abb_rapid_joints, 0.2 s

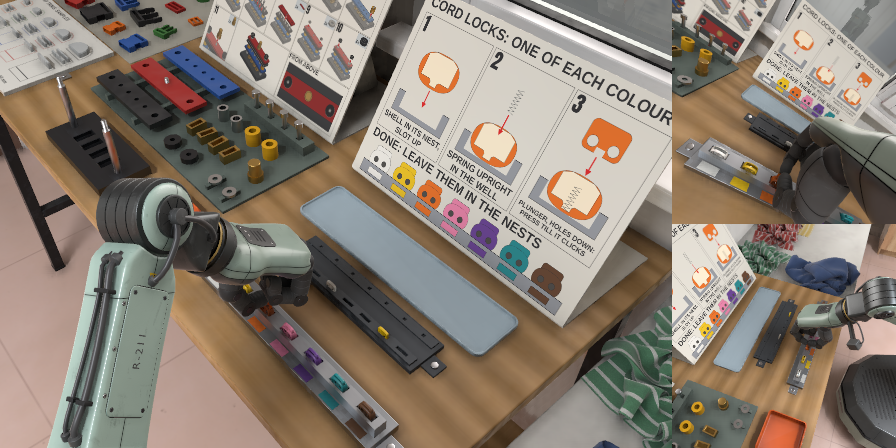R joints -19 12 113 -26 -97 37, 596 96 42, 0 0 -100, 88 -47 0, 0, tips 22 48 129, 26 65 131, 8 54 77, -13 52 68. Torso joints 585. Base. Camera 162 -255 713, 62 36 -70, 49 -87 -1
MoveAbsJ [-18.7,11.6,113.1,-26.0,-96.8,37.0], vmax, fine, tool0;
g_MoveTo 0.0;
Set_thumb [22.3,47.6,128.8];
Set_index [25.5,64.6,131.2];
Set_middle [8.3,54.1,76.7];
Set_ring [-13.4,51.7,68.4];
Set_torso [585.2];
Set_base [0.0,0.0,0.0];

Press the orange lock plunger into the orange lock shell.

MoveAbsJ [-18.9,11.4,113.3,-26.1,-96.8,37.1], vmax, fine, tool0;
g_MoveTo 0.5;
Set_thumb [23.9,57.2,123.7];
Set_index [26.9,55.5,125.8];
Set_middle [8.3,54.2,76.6];
Set_ring [-13.4,51.8,68.4];
Set_base [-0.1,0.0,0.0];
